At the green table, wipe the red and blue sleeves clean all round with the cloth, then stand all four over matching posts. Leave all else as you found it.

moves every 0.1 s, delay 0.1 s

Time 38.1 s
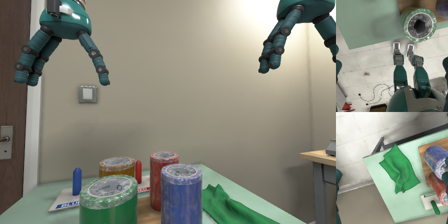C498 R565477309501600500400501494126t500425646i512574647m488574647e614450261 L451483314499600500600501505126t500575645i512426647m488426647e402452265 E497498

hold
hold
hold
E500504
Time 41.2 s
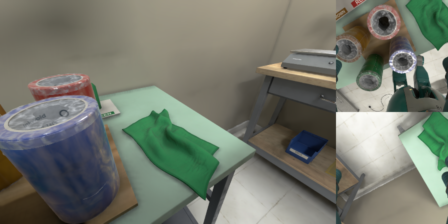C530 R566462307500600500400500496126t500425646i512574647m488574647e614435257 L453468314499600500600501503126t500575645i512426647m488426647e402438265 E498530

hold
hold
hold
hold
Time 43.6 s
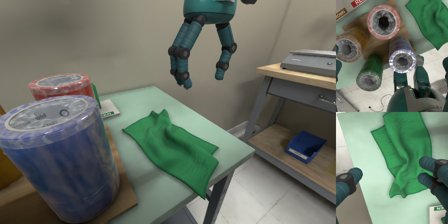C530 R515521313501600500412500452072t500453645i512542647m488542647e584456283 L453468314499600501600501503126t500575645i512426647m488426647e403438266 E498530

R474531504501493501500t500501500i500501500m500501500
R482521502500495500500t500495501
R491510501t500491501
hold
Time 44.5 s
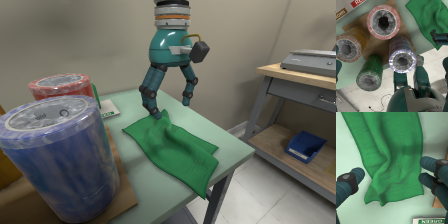C530 R503535315500600500418500442069t500456646i512542647m488542647e571465286 L453468314499600501600501503126t500575645i512426647m488426647e403438266 E498530

R502527500e499511500
R502535501
R501539501
R501538500
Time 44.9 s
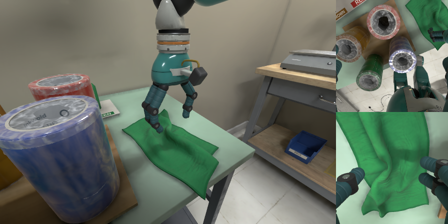C530 R503546315500600500418500442069t500456646i512543647m488543647e570470287 L453468314499600501600501503126t500575645i512426647m488426647e403438266 E498530

R501531500
R501522501
R500515500
R500511500
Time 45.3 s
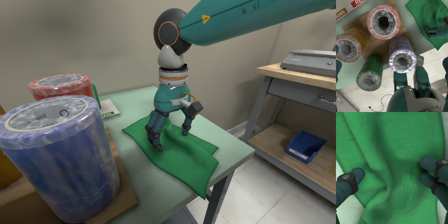C530 R503560315500600500418500442069t500456646i512543647m488543647e569478286 L453468314499600501600501503126t500575645i512426647m488426647e403438266 E498530

R500507500
hold
hold
hold
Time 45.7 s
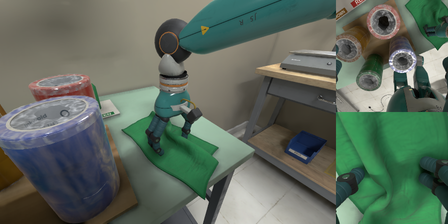C530 R503562316500600500418499442069t500456646i512542646m488542646e568480286 L453468314499600501600501503126t500575645i512426647m488426647e403438266 E498530

hold
hold
Rt500505500i500495500m500495500
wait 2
Rt500505500i500495500m500495500
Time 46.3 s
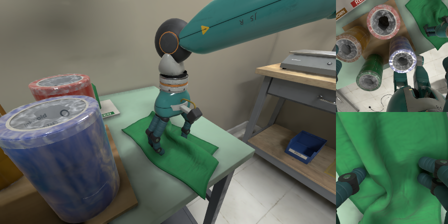C530 R503562316500600500418500442064t500459645i512540646m488540646e569480286 L453468314499600501600501503126t500575645i512426647m488426647e403438266 E498530

Rt500505500i500495500m500495500
Rt500505500
Rt500505500i500495500m500495500
Rt500505500m500495501
Rt500505500i500495501
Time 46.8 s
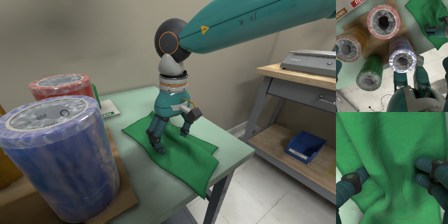C530 R503562316500600500418500442056t500463645i512536646m488536646e568480286 L453468314499600501600501503126t500575645i512426647m488426647e403438266 E498530

Rt500505500m500496501
Rt500505500i500496500m500495500
Rt500505500i500495500m500495500
Rt500505500m500495500
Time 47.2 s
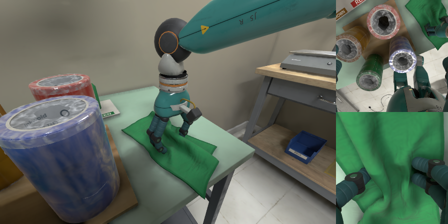C530 R503562316499600500418500442048t500467645i512532646m488532647e568480286 L453468314499600501600501503126t500575645i512426647m488426647e403438266 E498530

Rt500505500i500496500m500495500
Rt500505500i500496500m500495500
Rt500505500i500496500
Rt500505500i500496500m500496500
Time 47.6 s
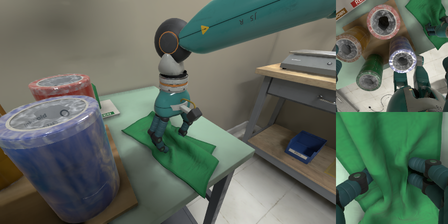C530 R503562316500600500418500442038t500472645i512528646m488527646e568479286 L453468314499600501600501503126t500575645i512426647m488426647e403438266 E498530

Rt500504500i500496500m500496500
Rt500504500m500496500
Rt500504501i500496501m500496501
Rt500504501m500496501
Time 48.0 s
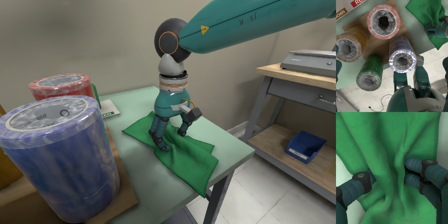C530 R503562316500600500418500442030t500477645i512524646m488523646e568479286 L453468314499600501600501503126t500575645i512426647m488426647e403438266 E498530

Rt500504500i500496500m500496500
Rt500505500i500495500m500495500
Rt500505500i500495500m500495500
Rt500505500m500496500
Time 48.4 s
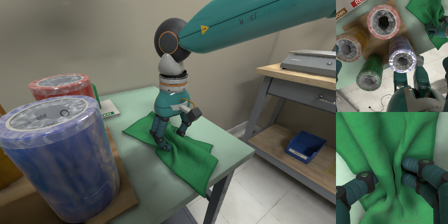C530 R503562316500600500418500442021t500481645i512520646m488519646e568479286 L453468314499600501600501503126t500575645i512426647m488426647e403438266 E498530

Rt500505500i500496500m500496500
Rt500504500i500496500m500496500
Rt500504500m500496500
Rt500504501i500496501m500496501
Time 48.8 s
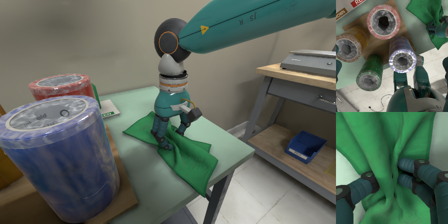C530 R503562316500600500418500442010t500487645i512515646m488514646e568479286 L453468314499600501600501503126t500575645i512426647m488426647e403438266 E498530

Rm500496501
Rt500499500i500496500m500495500
Ri500494500m500494500
Rm500493499
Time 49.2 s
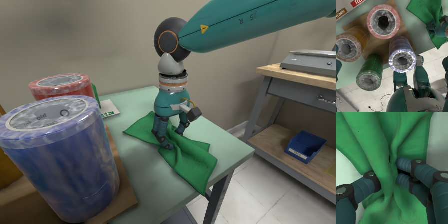C530 R503562316500600500418500442006t500489646i512513647m488511647e568479286 L453468314499600501600501503126t500575645i512426647m488426647e403438266 E498530

Ri500494500
Ri500494500m500500499
Rt500506498i500495498m500495498
Rt500517492i500488494m500486494
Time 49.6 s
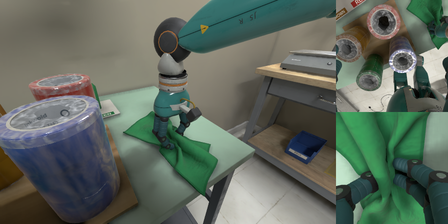C530 R503562316500600500418500442005t500486646i512508647m488508647e568479286 L453468314499600501600501503126t500575645i512426647m488426647e403438266 E498530

Rt500527485i500480489m500478489
Rt500530482i500477487m500476487
R501503499i500478488
Rt500529483
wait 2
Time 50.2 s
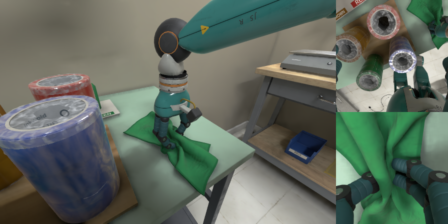C530 R503562316500600500418500442002t500488645i512507646m488507646e568479286 L453468314499600501600501503126t500575645i512426647m488426647e403438266 E498530

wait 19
R501499499 L499508501e497499497
R501495499 L497517502500499500500e494498495
R500487500 L494530504500498500500e490499493
R499478500 L492544505500498500500e488508495
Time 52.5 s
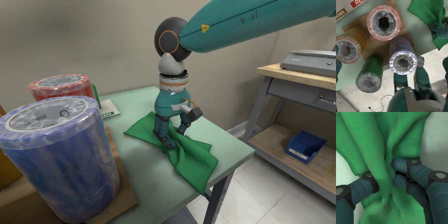C530 R504561315500600500418500442002t500488645i512507646m488507646e569479286 L452472314499600501600501503126t500575645i512426647m488426647e401438264 E498530

R500469500 L490553506500498500500e487519498
R500462500500499500500 L490555506500497499500e488523500
R501459500500495500500 L490555506499497499500
R500455501500489500500 L491550505500498500500
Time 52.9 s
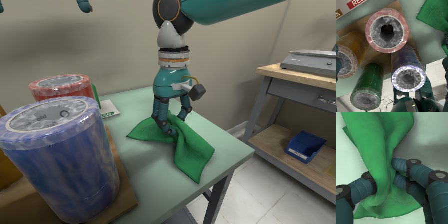C530 R504549315500600500419500442002t500488645i512507646m488507646e571472286 L448493317500600500600500507126t500575645i512426647m488426647e396444263 E498530

R501456503499480500500 L493537504500499500500
R502461503499471500500 L496524502500499500500
R502468504500465500500 L498511501
R502475504500462500500
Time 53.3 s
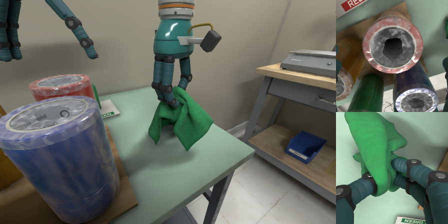C530 R504530316500600500439500421001t500488645i512507646m488507646e573462286 L445510318500600500600500509126t500575645i512426647m488426647e394452264 E498530

R502484504500461500500 L500500501
R502493504500461500500
R502498504500461499500t500527484
R502500505500461499500
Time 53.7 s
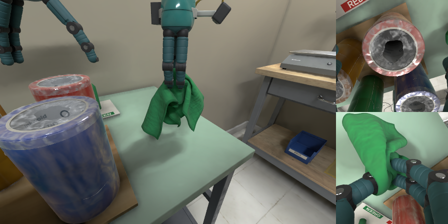C530 R505522318500600500493500400000t500489644i512507646m488506646e573459286 L445511319500600500600500509126t500575645i512426647m488426647e394452264 E498530

R502500504500461500500
R502500504500461500500
R502500504500461500500
R501500504500461500500
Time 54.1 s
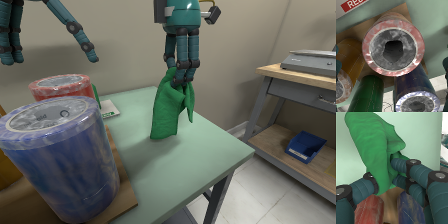C530 R506522320500600500549500413000t500490644i512506646m488506646e573460286 L445511319500600500600500509126t500575645i512426647m488426647e394452264 E498530

R502501504501460500500
R502501504501460500500
R502500504503461499500
R502500503506461499500
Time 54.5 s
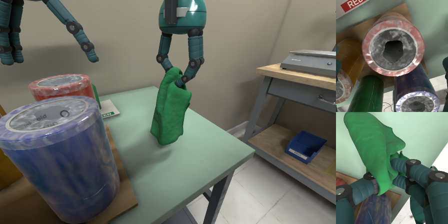C530 R507522322500600501589500455000t500490644i512506646m488506646e573461286 L445511319500600500600500509126t500575645i512426647m488426647e394452264 E498530

R502500502511461499500
R503501502516461500500
R504503502519462503500
R504505502520462506500
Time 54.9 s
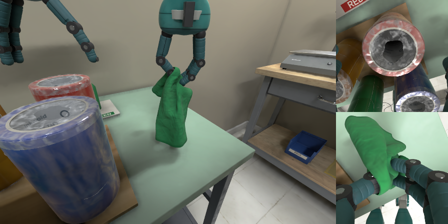C530 R508522323497599517599501513000t500490644i512506646m488506646e579460285 L445511319500600500600500509126t500575645i512426647m488426647e394452264 E498530

R504506503519461509500e544509485
R504507503518461512500e546513481
R505508503515464514500
R504508503512467514500e534516481
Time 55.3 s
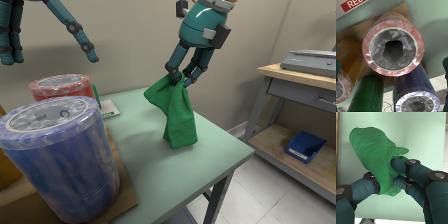C530 R509524325468588535575501566000t500490644i512506645m488505646e597464278 L445511319500600500600500509126t500575645i512426647m488426647e394452264 E498530

R504508504511471515500e527516483
R504507505510476516500e522523484
R503507505509482517500e518536484
R503508505509490519500
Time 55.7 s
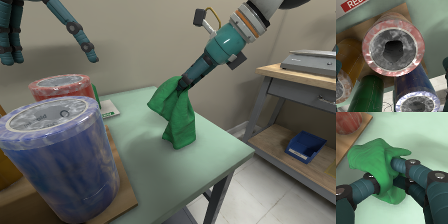C530 R510527326436572527540501592000t500490644i512505645m488505645e610473271 L445511319500600500600500509126t500575645i512426647m488426647e394452264 E498530

R503510504508495520500
R503510504508498520500
R502510503507499519500
R502509502506500517500m500479489
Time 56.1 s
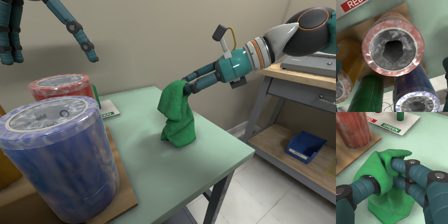C530 R510530328416547527531500595000t500490644i512505645m488505645e615492262 L445511318500600500600500509126t500575645i512426647m488426647e394452264 E498530

R502506502505500513500
R501504502504500508500
R500502501502500504500
hold
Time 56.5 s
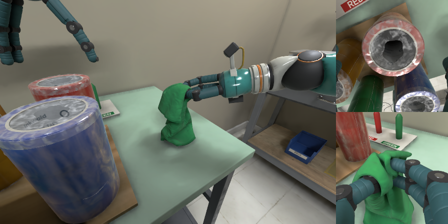C530 R511533330409527530531500595000t500490644i512505645m488505645e613510254 L445511319500600500600500509126t500575645i512426647m488426647e394452264 E498530

hold
hold
hold
hold
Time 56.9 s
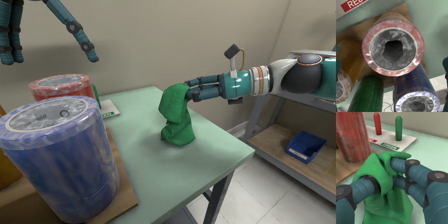C530 R511533330408526530531500595000t500490644i512505645m488505645e613511254 L445511319500600500600500509126t500575645i512426647m488426647e394452264 E498530

R499500499
hold
hold
hold
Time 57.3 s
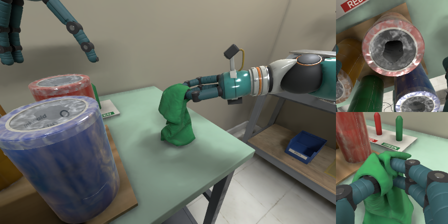C530 R511533329408526530531500595000t500490644i512505645m488505645e613511254 L445511319500600500600500509126t500575645i512426647m488426647e394452264 E498530

hold
hold
L500505500
L500511499t500496500i500504500m500504500
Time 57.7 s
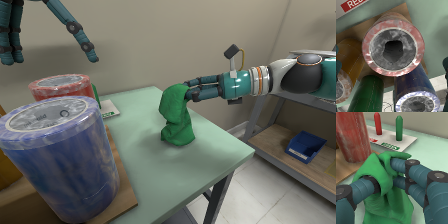C530 R511533329408526530531500595000t500490644i512505645m488505645e613511254 L445511319500600500600500509126t500575645i512426647m488426647e394452264 E498530

L500519499t500495500i500505500m500505500
L500525500t500495500i500505500m500505500
L500529500t500496500i500504500m500504500
L501529499t500496500i500504500m500504500
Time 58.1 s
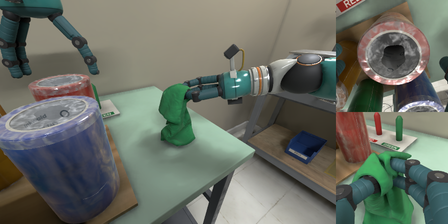C530 R511533329408526530531500595000t500490644i512505645m488505645e613511254 L445518318500600500600500509122t500570646i512431647m488431647e393456264 E498530

L501523500i500504500m500504500
L501516500t500497500i500504500m500504500
L500509500t500497500i500504500m500504500
Lt500497500i500504500m500504500
